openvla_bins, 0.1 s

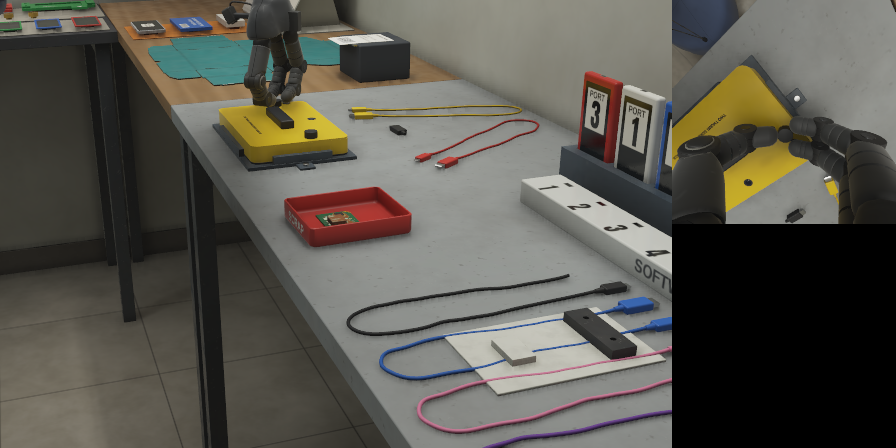R -103 -202 1539, 0 93 37, 39 -34 85, 12, tips 0 -19 159, 15 16 161, -15 17 161. Base. Camera 1278, -1 -93 -37

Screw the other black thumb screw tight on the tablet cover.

128 128 128 128 94 115 29 128 128 128 128 128 128 128 128 128 128 128 128
